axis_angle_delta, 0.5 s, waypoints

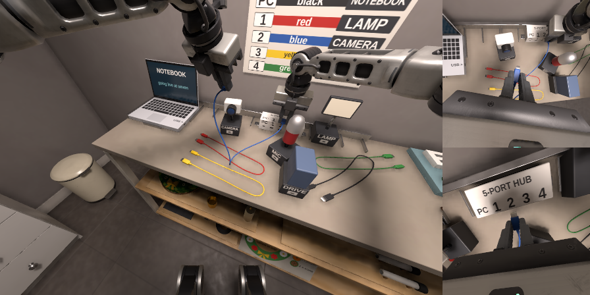R 590 -241 88, 11 -5 -99, -41 -91 0, 15. L 508 -10 260, 40 -30 -86, -60 -80 0, 11. Base. Head 0 46. Camera 121 0 421, 70 0 -72, 0 -100 0

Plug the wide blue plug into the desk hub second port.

right position: -0.5 0.2 -3.7; rotation: 0.00 0.00 1.00 3.0; gripper: 0.0
left position: -0.2 -0.3 -12.6; rotation: -0.02 -0.01 1.00 22.0; gripper: 0.0
base: 0.0 0.0 0.0
head: -0.2 -0.1
